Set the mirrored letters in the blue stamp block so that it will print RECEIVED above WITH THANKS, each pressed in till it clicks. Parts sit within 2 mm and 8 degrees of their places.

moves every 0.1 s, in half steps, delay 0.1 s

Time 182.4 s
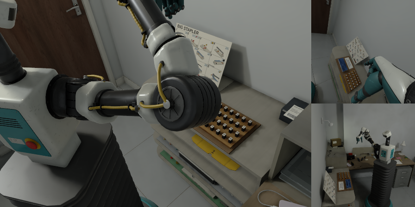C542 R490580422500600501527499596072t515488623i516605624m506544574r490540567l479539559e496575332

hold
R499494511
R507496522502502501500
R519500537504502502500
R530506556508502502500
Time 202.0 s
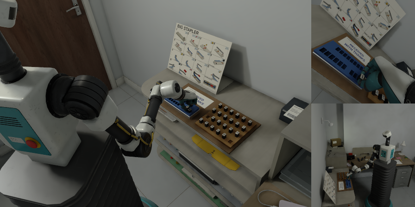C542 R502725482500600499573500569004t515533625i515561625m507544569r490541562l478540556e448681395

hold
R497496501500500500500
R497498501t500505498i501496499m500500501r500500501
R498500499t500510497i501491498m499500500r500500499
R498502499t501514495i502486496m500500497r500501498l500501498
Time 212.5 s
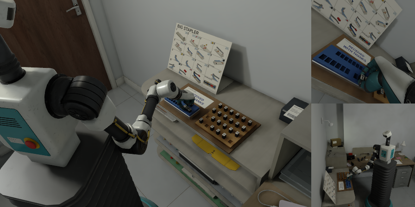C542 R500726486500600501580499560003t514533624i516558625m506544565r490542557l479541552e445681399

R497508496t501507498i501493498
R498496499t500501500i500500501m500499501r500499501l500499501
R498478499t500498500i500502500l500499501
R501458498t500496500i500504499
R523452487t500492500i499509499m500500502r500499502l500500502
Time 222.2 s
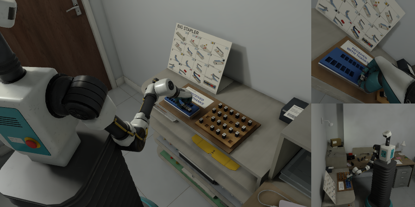C542 R497726489501600501579499562004t515532624i516557625m507544567r490541559l479541554e443680402

Rr500501498
Rm500501498r499501498l500501498
R495512497t501510497i502490497l500500499
R496502498t500503499i500497499m500500501r500500501l500500501
R498488499t500499500i500501500m500499501
R499468497t500497500i500503500
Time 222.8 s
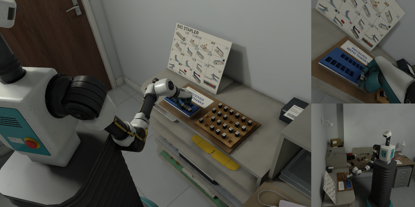C542 R497726489500600500579500562005t515532624i516559625m507544564r490542557l478542552e443680401

R505450491t500495500i500504500
R528458463t500492500i499510499m500500504r500498503l501498503
R554482431t500495501i499508500m500500505r500498504l500499503
R567498413m500500504r500500504l500500503
R571502411m499500502r500500504l500499504
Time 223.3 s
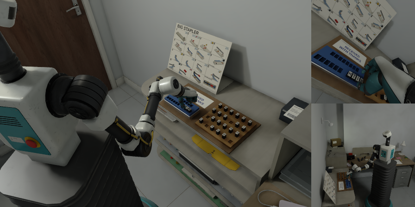C542 R505719480500600500579500561017t515524624i515568625m507543568r490541561l478540555e449681395

R570504412500498500500m499500502
R569504414l501499503
R568504416m500500502r500500502
R564506420m500500502
R546516441m500500502
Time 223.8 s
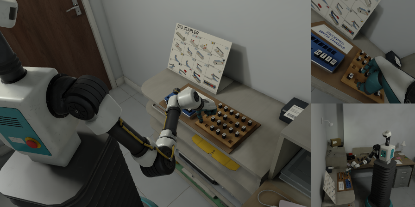C542 R523721457500600500578500562017t515524625i515569625m506543571r490541565l479539559e469676370

R528524463500500500500m500500502
R512520486m500500502
R502508496
hold
Rm500501501
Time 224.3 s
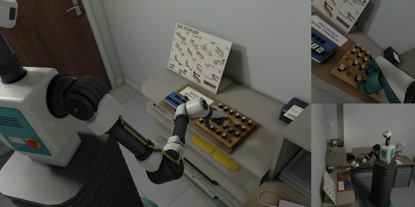C542 R529726450500600500578500562017t515524625i515569625m506543573r490541566l479539559e475671361

hold
R499498502
R499500502500498500500t500506500i500495500
R497512501
R497524501t500506500i500495500
R497522501t500505500i500495500
R499510502t500505500i500495500
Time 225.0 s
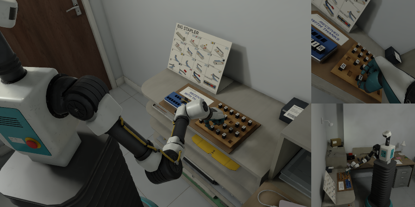C542 R529729450500600500578500563010t515530625i515565625m506544574r490541566l479539559e474672362

Rt500505500i501495500
R498500499t500501500i501495500
Rt501504499i501496499
Rt501509497i501492497m500500497r500500497l500500498
Rt501510497i501492497
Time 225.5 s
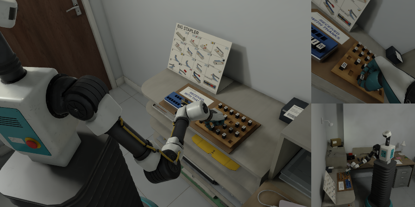C542 R529730450500600500578500563005t515533625i516561626m506544574r490541566l479539559e473673363

Rt500510497i501490497m500500497l501500497
Rm500500497r500500497
Rt501510497m500500497l501501498
R499490502t501508498i501492498m500500497r500500497l500500498
R499476502t501507498i501493498m500500497r499500497l500500498
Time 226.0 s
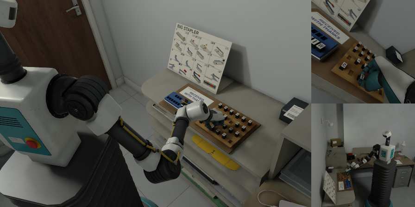C542 R529730450500600500578500563003t515534624i515560626m506544569r491541561l479540556e473673363

R494470515t501506498i501494498m500500497r499501498l500500498
R487478538t501505499l500501499
R480486564i501495499m500499500r500501500
R470488584m500500501r500500501l500500501
R461482592t500505499i500496499m500500502r500500502
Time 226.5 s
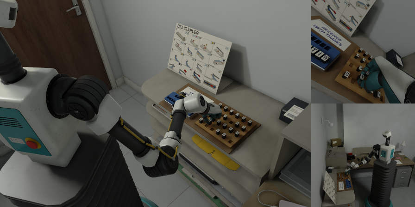C542 R526726459500600500578500563004t515533625i516561626m507544567r490541559l479541554e471675369

R452474597l500499502
R444472595496502498500m500500502
R435476595490502497500r500500501
R431484590485502494500
R425490583483502494500
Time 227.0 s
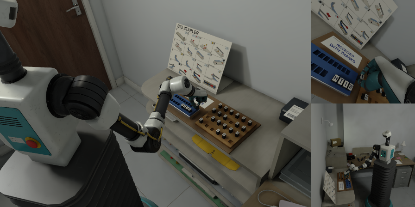C542 R513721484501600495578502562004t515533625i515561626m507544569r490541561l478540556e457678397

R424496569481502493500t501504499
R427500550482502495500m500500501r500500501
R432502532482502495500
R440504512482502495500
R456504498487502495500
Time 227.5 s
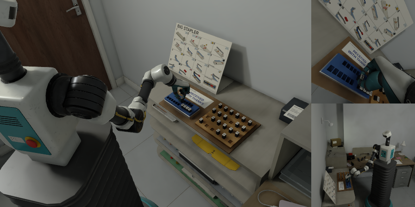C542 R495721498505598479580509560004t515533625i515561626m507544570r490541562l478540556e442673419

R477502493
hold
hold
hold
hold
R496500498500492500500
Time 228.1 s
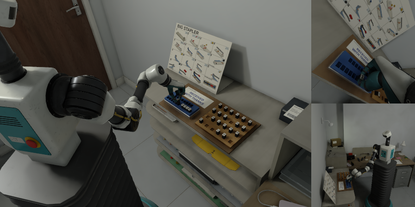C542 R491722497507596474580510559004t515533625i515561626m507544570r490541562l478539556e438672420

R497506496501486503500
R498506495501488503500
R499504497
R498500504
R498500508
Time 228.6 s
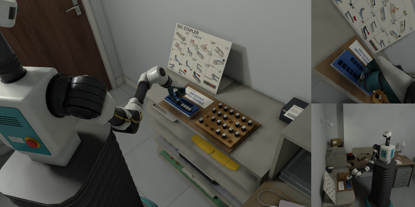C542 R491723496507597475576511565004t515533625i515561626m507544570r490541562l478539556e438673419

R498500508502500501500
R498498504506500501500
R501498494516500504500
R503500486526502507500
R503500481533502510500
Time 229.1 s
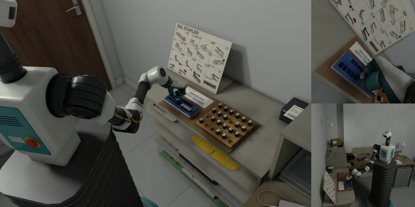C542 R491724498506598480575509565004t515533625i515560626m507544570r490541562l478539556e439674418

R503502481531500509500
R500502487520500506500
R497498496508500502500
hold
hold
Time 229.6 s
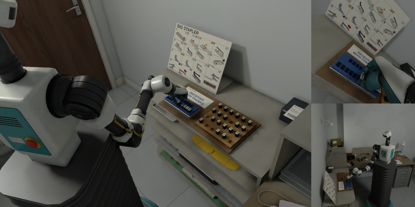C542 R492725495500600500576500565004t516533625i515560626m507544570r490541562l478539556e440679406

R498500499t499506498i501494498l501500501
R498504499t500511497i502490497m500500499r500500499l501500500
R497512496t500516495i502485495m500500497r500500497l501501498
R497522496
R496522495t501516495m500500497r500500497l500501498
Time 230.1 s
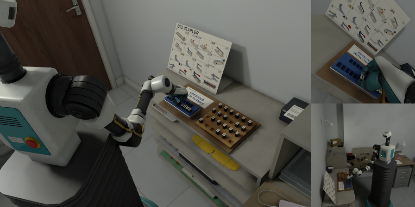C542 R492726496500600501576500565003t515534625i516559625m507544569r490541561l479540556e440679406

Rm500500497r500501497l500500498
Rm500500497l500500498
hold
R497514496t501512497i502490497l500501499
R496504498t500504499i500496499m500500501l500500501
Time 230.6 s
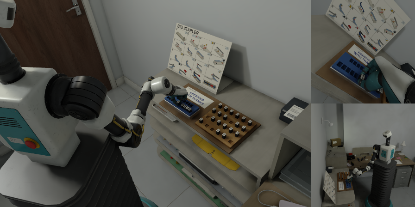C542 R492726496500600501576499565003t515534624i516559625m507544564r490542557l479540552e440679406

R498488499t500499500i500501500r500500501
R498468499t500497500i500503500
R506452497t500495500i500504500
R533458476t500491500i499509500m500500502r500498503l500500502
R564478454t500493500i499507500m499500504r500498504
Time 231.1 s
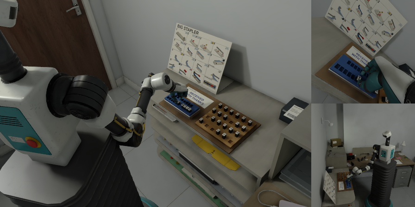C542 R493720495500600500576500565009t515530625i516563626m507544565r490542558l478540553e440679406

R584492442500502500500t500496500m499500504r500497504
R589498440m500501504r500500502l500500502
R589500440m500501503r500500502
R588502439m500500502r500500502
R586500443m500500502r500500502l500500502
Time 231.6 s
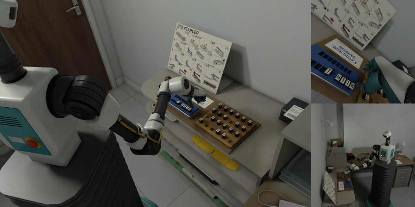C542 R515720480500600500576500565018t515524625i515569626m506545571r490540563l478540556e457679394

R587502441500502500500m500500502r500501502l501499503
R588502442m500500502
R588500442
R588500439m500499501
R587500441499502497500
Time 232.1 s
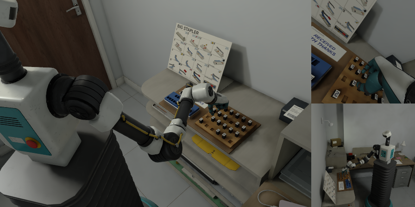C542 R538721465499600500577500564018t515524625i515569626m506544573r490540566l479539559e476672381

R587502441
R579504447500502500500
R559514461
R534522477
R512518490
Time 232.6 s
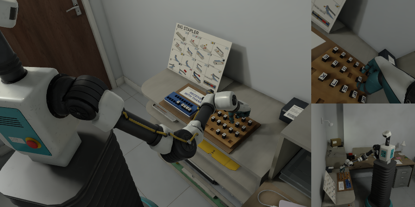C542 R558724451499600500577500563018t515524625i515569625m507543574r490540566l479539559e487664375

R501506498
hold
hold
hold
R496512498500502500500t500506500i500494500
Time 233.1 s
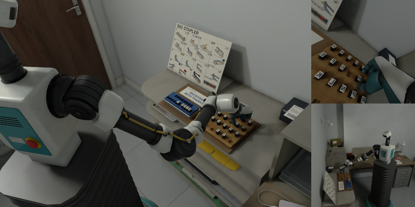C542 R559726451500600500577500563018t515524625i515569625m507543574r490540566l479539559e487664376

R496524498
R496522500t500506500i500494500
R497510501t500505500i501494500
Rt500505500i501494500
R498498499t500505500i501494500
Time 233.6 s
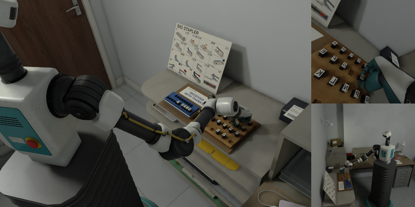C542 R559730451499600500578500563006t515531625i515562626m507543574r490540566l479539559e485665378

Rt500502499i500497499
R498498499t501506498i501493498m500500499r500500499l500500499
Rt501509497i502490497m500500497r500500497l500500497
hold
R497494501i501491497m500500497r500500497
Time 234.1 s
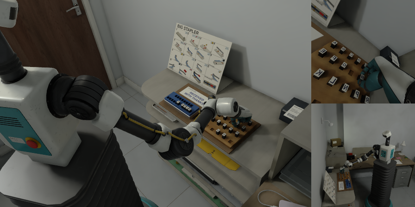C542 R559731451500600500578500563004t515533624i516560626m507543572r490540564l479539557e485665378

R497482501t500507498i500493497m500500497r500500497l501501498
R496470503t500506499i500494498m500500497l501501498
R493470519i501495499m500500497r500501498l500501498
R489480539t501505499
R479490561i501495499
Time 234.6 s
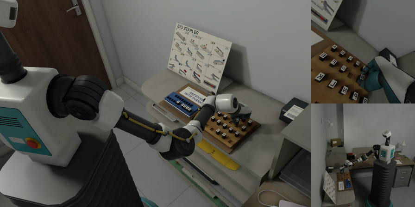C542 R559727452500600500578500563004t515533625i516560626m507544568r491540560l479540555e486665378

R471494573m500500501r499500500l500499501
R457496583r499500501
R446496587t500504499
R434496588i500496499m500500501r500500501
R428496582499500497500r500500501l501500501
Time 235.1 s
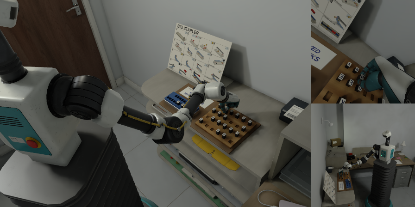C542 R549726474499600500578500563004t515533625i516560626m507544568r490541561l478540555e479667396

R418494577m500500501
R411492571t501504499
R407486562
R402482555
R398478549494500499500
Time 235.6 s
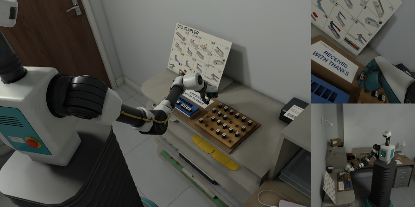C542 R527724493500600500578500563004t515533625i515560626m507544569r490541562l479540556e465670410

R395478547486502497500
R394480540482502495500
R396488532482502495500
R403494517482502495500
R414498505482502495500
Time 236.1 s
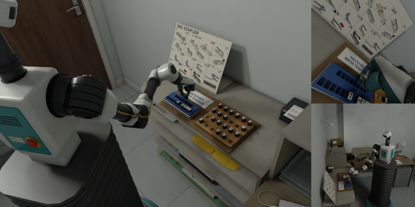C542 R501721504503599487579505561004t515533625i515560626m507544569r490541562l479540556e447670421

R435502487482502495500
R456504477482502495500
R477504479
R491502486
hold
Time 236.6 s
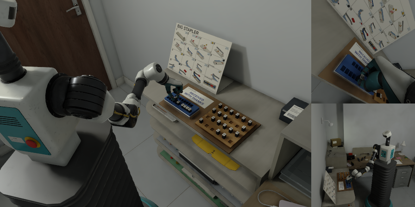C542 R488722500506596474580510559004t515533625i515560626m507544569r490541562l479540556e437670424

hold
hold
R498500499500496500500
R499504497500490500500
R499506497
R498504499
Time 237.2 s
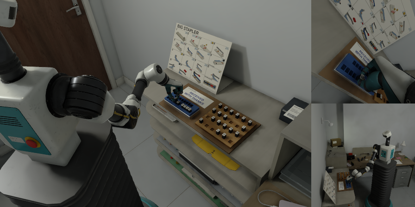C542 R488723500507596474578511561004t515533625i515560626m507544569r490541562l479540556e437671423

R498500504t499504499i501495498m500500501
R500498509502500501500
hold
R499498502506500501500
R501498494516500504500
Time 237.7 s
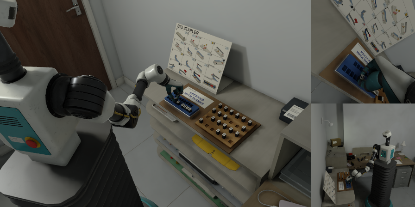C542 R489724501507597475577511562004t514532625i516560625m507544570r490541562l479540556e437670423

R503500486526500507500
R503502481533500510500
R500502482531500509500
R499500488521500507500
hold
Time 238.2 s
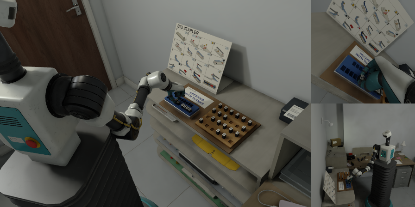C542 R489725499501600497577502564005t514532625i516559625m507544570r490541562l479540556e438677412

Rt501504499i500497499
hold
R498498499t502506498i501495499r500500501
R498500499t502511497i502490497m500500499r500500499
R498502499t502515495i503485495m500500497r500501498l500501498
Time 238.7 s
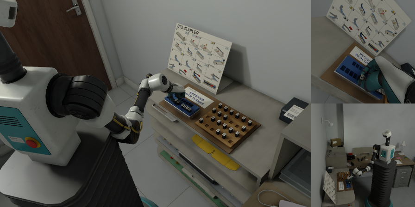C542 R489725499499600500577500564004t515532625i516560625m507544570r490541562l479540556e438678410

R496512498t501515495r500500497
R496522498i502485495m500500497r500500497l500501498
R496520495m500500497r500501497l500501498
R497518496i501487495m500500497r500501497l500501498
hold
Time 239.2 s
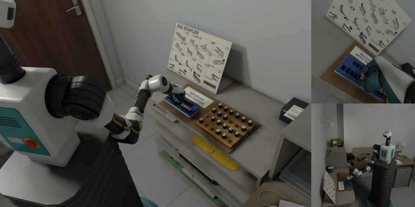C542 R489726499500600501577499564003t515533624i516558625m507544566r490541559l478541553e438678410

Rm500501498r500501498l500500498
R497514496t502512497i502490497r500501499l500500499
R496502498t501504499i501497499m500500501r500500501l500500501
R498488499t500499500i500501500m500499501l500500501
R498468499t500497500i499503500
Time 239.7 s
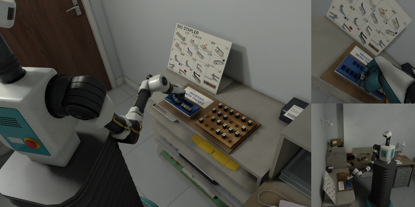C542 R489726499500600501577500564005t515532624i516559625m507544564r490542557l478542552e438678410

R507452499t500495500i499504500
R538458492t500492500i499509500m500500504r500498503l501498503
R574478482t500494500m500500505r500499505l501499503
R598492476t500497500r500499503l501497504
R602500476500502500500m499500502r500500502l501498503
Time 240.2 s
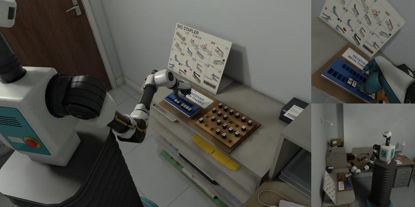C542 R500719497500600500577500564017t515524624i515568625m507544569r490541561l478540555e444677409

R602502476m499500502r500500502l501499503
R601502478
R602502476m500500502r500500502
R602500476m500500502r500500502l500500501
R601502475m500500502r500500502l500500501
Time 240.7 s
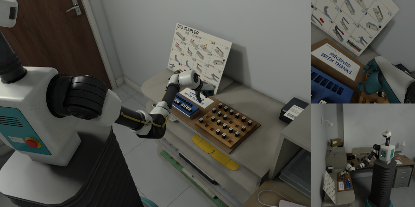C542 R527721491499600500578501563017t515524624i515569625m506543571r490541564l479539558e463672408

R592504480m500500502l500500501
R566514485m500500502
R540522489
R514518494499502497500
hold
